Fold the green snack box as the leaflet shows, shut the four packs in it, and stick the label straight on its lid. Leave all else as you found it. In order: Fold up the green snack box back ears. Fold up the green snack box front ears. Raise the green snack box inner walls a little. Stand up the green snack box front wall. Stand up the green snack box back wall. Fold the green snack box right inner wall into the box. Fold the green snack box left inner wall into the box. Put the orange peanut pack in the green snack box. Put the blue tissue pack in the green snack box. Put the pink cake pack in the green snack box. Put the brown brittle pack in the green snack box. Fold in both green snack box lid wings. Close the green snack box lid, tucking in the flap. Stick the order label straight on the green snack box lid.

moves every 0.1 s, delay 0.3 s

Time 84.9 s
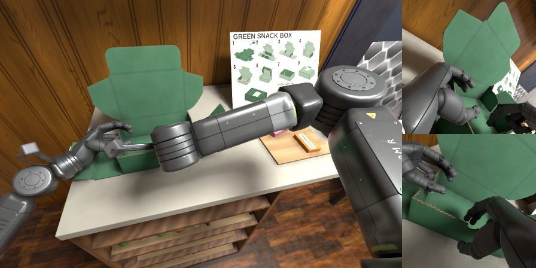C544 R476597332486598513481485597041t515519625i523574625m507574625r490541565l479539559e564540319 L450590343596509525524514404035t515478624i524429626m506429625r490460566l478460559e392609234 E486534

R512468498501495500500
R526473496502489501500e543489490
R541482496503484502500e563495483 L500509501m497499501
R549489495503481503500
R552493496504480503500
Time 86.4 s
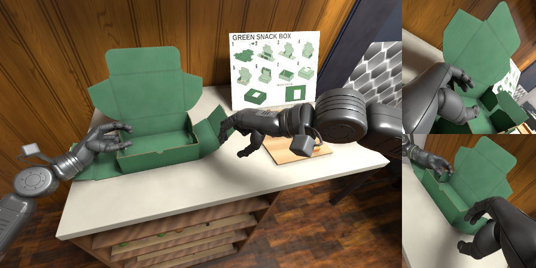C544 R525580327470595508426471561041t515519625i523574625m507574625r490540566l479539559e627548277 L450591343596509525524514404035t515478624i524429626m506428625r490460566l478460559e392609234 E486534

R526511531504478503500
R524511532504478503500
R524512533504478503500 Lr500499500
R520512534504479502500e481499534
R515512537504479502500e475499539
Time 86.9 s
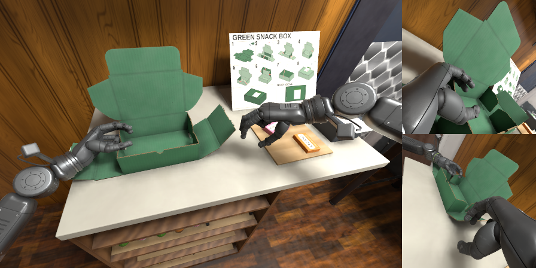C544 R541584339463593503412464530041t515519625i523574625m507574625r490540566l479539559e629551272 L450591343596509525524514404035t515478624i524429626m506428625r490460566l478460559e392609234 E486534

R504511538504481502500e468504545 Lr499500500
R493511537504484502500e464512545
R485510534503487502500e462517540
R483509532502489501500e459518537 Lm497500501
R487506522501492500500e468514525
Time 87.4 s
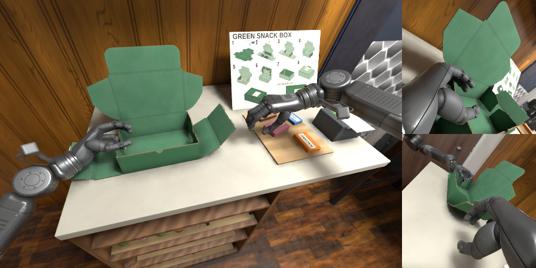C544 R548589353459591496409459500041t515519625i523574625m507574625r490540566l479539559e619551289 L450590343596509525524514404035t515478624i524429626m506428625r490460566l478460559e391609234 E486534

R493503511
Lr501500500
R500499500501501500500
Lm497501499
hold
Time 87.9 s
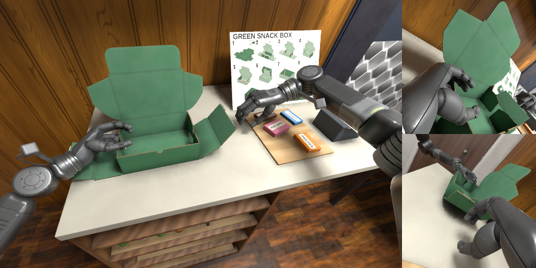C544 R543592365458591491411458483041t515519625i523574625m507574625r490540566l479539559e604558304 L450590343596509525524514404035t515478624i524429626m506428626r489460566l478460559e392609234 E486534

Rt502512500i498511500m497511501
Rt502515500i497515500m498514502
Ri498515500m498514501
Ri499510500m499512500
Ri500507500m500509499 Lm498499500
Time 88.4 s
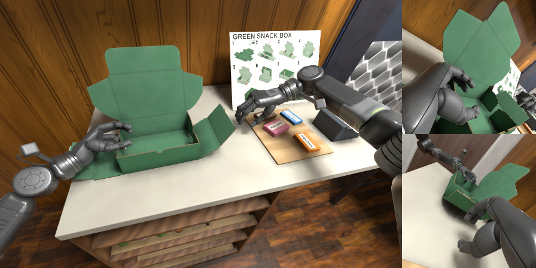C544 R543592365458590492411457484041t516524625i522580626m505580626r490540566l479539559e604558303 L450590343596509525524514404035t515478624i524429626m506429625r490460566l478460559e392609234 E486534

Ri500505500
hold
hold
hold
hold
Lr499499500
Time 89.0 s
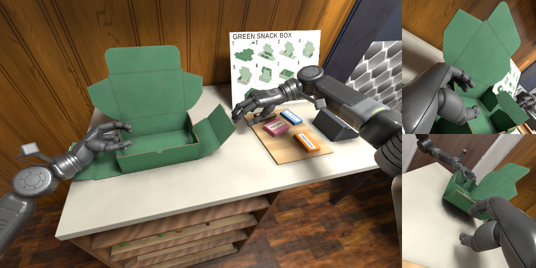C544 R543592365458590492411457484047t517534625i521595626m504596626r490540566l479539559e604558303 L450590343596509525524514404035t515478624i524429626m506428625r490460566l478460559e392609234 E486534

hold
R499499499
Lt497501499
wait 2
Lr500501501
Lm497501500
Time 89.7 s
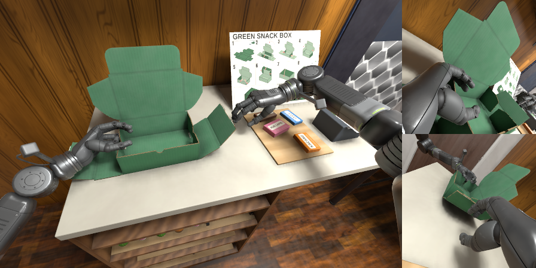C544 R543592365458590492411457484047t517534625i521595626m504596626r490540566l479539559e604558303 L450590343596509525524514404035t515478624i524429626m507427625r490459566l478460559e392609234 E486534

L499509500497500498500r501501500
L499510500494500498500t497502501
L498511501492500497500
L498511501t497501501
Lr500499500
hold
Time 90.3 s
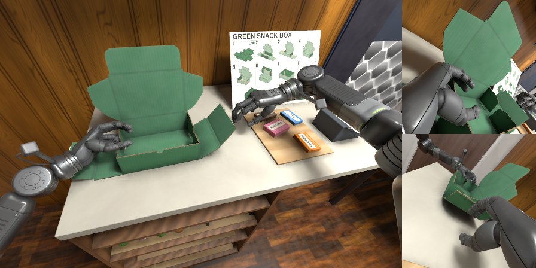C544 R543592365458590492411457484047t517534625i521595626m504596626r490540566l479539559e604558303 L450590343596509525524512404036t515479624i524429626m506428625r490460566l478460559e391608234 E486534

Lt498498500
hold
Lt499498499r499500500
Lt499498499m496499500
Lt499498499
hold
L498513501494500497500
L498516502491500497500m496498500
L498517502491500497500
Lt499499500
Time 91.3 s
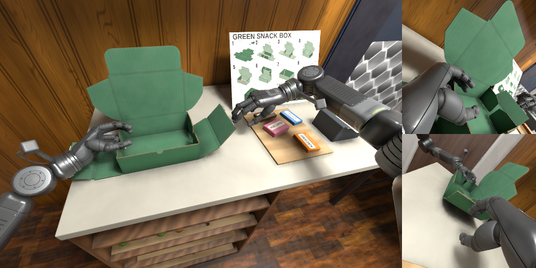C544 R543592365458590492411457484047t517534625i521595626m504596626r490540566l479539559e604558304 L450590343596509525524510404034t514478624i524429626m507429625r490460566l478460559e390607234 E486534

hold
L498517503494501497500t499500500m495498500
Lt499500500m494497500r501500500
hold
hold
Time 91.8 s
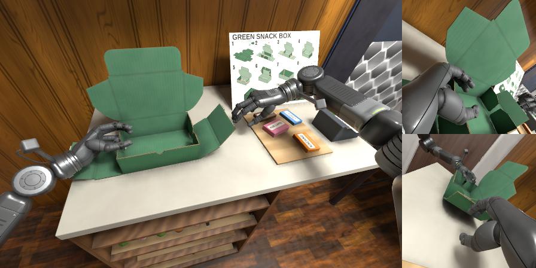C544 R543592365458590493411457484047t517534625i521595626m504596626r490540566l479539559e604558304 L450590343596509526525507403034t515477624i524429626m507429625r490460566l478460559e388606235 E486534

L497519503492501497500
L497521503490501496500t499500500m494497501
L497522503m493497501
Lm493496501
Lr499500500
Lt499500500
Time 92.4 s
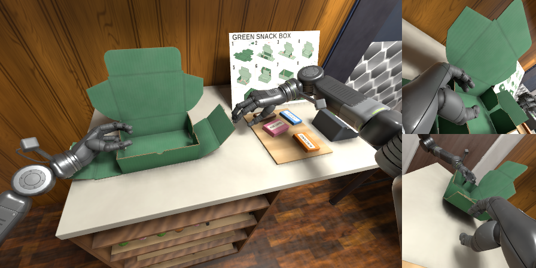C544 R543592365458590493411457484047t517534625i521595626m504596626r490540566l479539559e604558304 L450590343596509525525505403034t515478624i524429626m507429625r491460566l479460559e388605235 E486534

Lm492495500
Lm492494500
Lt499500500
hold
Lm491493500
R492500501
R480498499500499500500e498505501
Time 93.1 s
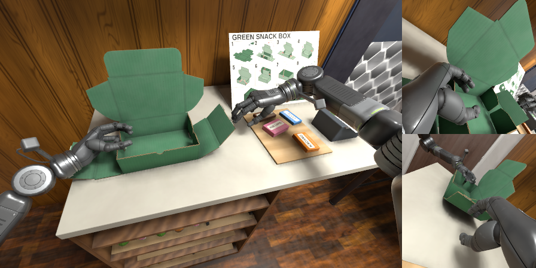C544 R543592366458590493411457484047t517534625i521595626m504596626r490540566l479539559e603558305 L450590343596509525525505403034t515478624i524429626m507430625r490460566l478460559e388605235 E486534

R469497496 Lt498500500
R465497494 L497522504m491494500
R465497493m499500500
R466497493 Lr501500500
R465495493m498499500 Lt499499500
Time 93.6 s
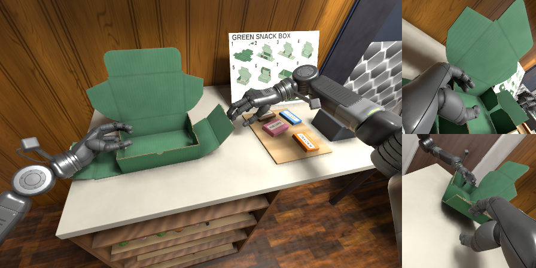C544 R537591365458590492411457483047t517534625i521595626m504596626r490540566l479539559e602559305 L450590343596509525525505403035t515479624i524429626m507429625r490460566l478460559e387605235 E486534

R465492493m499499499e494494506 Lm491494501
R466492493
R466494493m501500500
R468498494i500502499m501501500 Lt499498500
R471501495i500503499 Lr499500500
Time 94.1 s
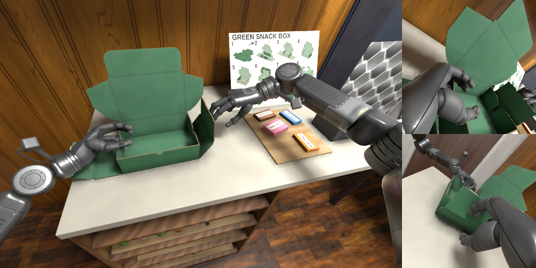C544 R523589361458590492411457483047t517534625i521595626m503595625r490540566l479539559e600559307 L450590343596509525525505403036t515479625i524429626m506428625r491460566l478460559e388605235 E486534

R474504496i500504499
R477506496i500504499 Lt498499499
R478508496
R479511497i500503500e493501504 Lm491496499
R480513498500499497500m500501501
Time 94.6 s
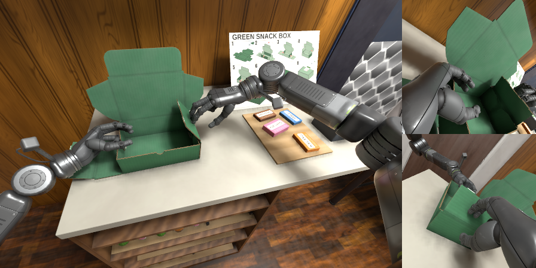C544 R508587356458590492411457483047t517534625i521596625m504596625r490540566l479539559e597559309 L450590343596509525525506403035t515478625i524429626m506427626r490460566l479460559e388605235 E486534

R483515499501498493500i500498501m500503502
R487513500502496489500i500497501m501503502 Lm492495500
R490510501503495485500m501502502 Lt499501500
R492507502504495482500i500498500m501500501
R493507503505496480500t500503498m500497499
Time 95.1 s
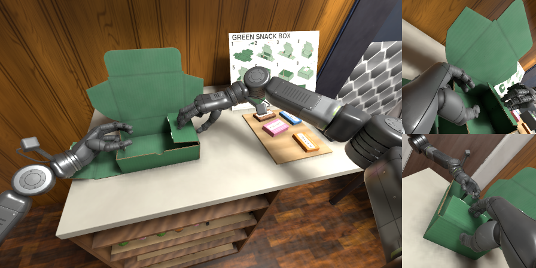C544 R500590354459591492411459482049t517534625i521599625m504596625r490540566l479539559e592559312 L450590344596509525525506403034t515477624i524429626m506428625r490460566l478460559e388605235 E486534

R494508503505497479500t499502498e479476508
R495510502505498479500t499501498i501499499m499498498 Lt499501501m492494501
R496509502504499483500t499504498m499498498
R498506502503500490500t500508497m499499498
R499503503 Lr501500500
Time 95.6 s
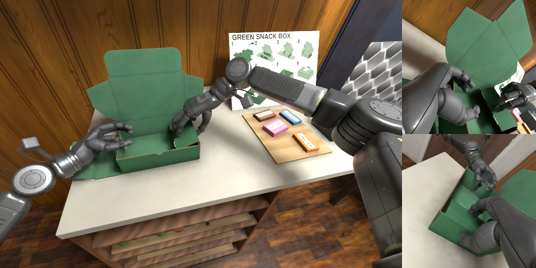C544 R497595354488599497404487473048t517533624i521596625m505596626r490540566l479539559e583552316 L450590344596509525525505403034t515478624i524429626m506429625r490460566l478460559e388605236 E486534

R499502503500500499500 Lt499499500
hold
Rt499501502i498497502m501499503 Lt499499499
Rt500503502i499492502m501493503 Lt499499499
Rt500505502i499487501m500491502 Lt499499499m492496500r499500499
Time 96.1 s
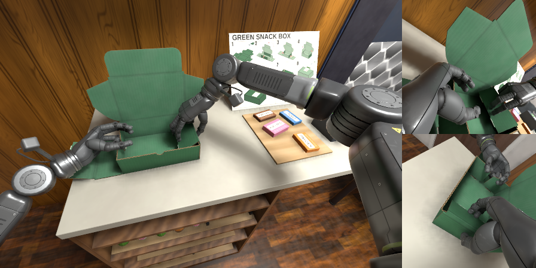C544 R498597354503600501404504472045t516535622i522596624m503595623r490540566l479539559e578547318 L450590344596509525525506403036t515479625i524429626m506427626r490460566l478460559e388605236 E486534

Rt500507500m498493503
Rt501508498i500492500m499485498
Rt500503498m499485498
Rt498496499i500496500m500485497
Rt497491499i500497500m501486496
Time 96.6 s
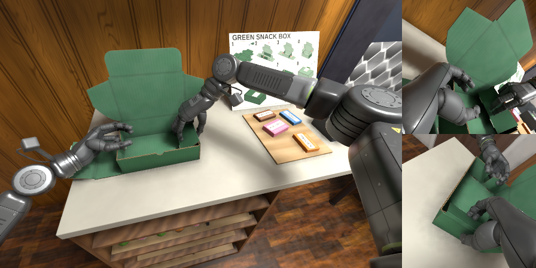C544 R498597354503600501404504472038t516535626i521587626m503588626r490540566l479539559e578547318 L450590344596509525525505403035t515478624i524429626m506428626r490460566l479460559e388605236 E486534

Rt497492499m502486496 Lr500500501
Rt499498498m502486495 Lm493496500
Rt501504500m501487495
Rt502506501m501487494 Lt498499501
Rt501505501m500487494
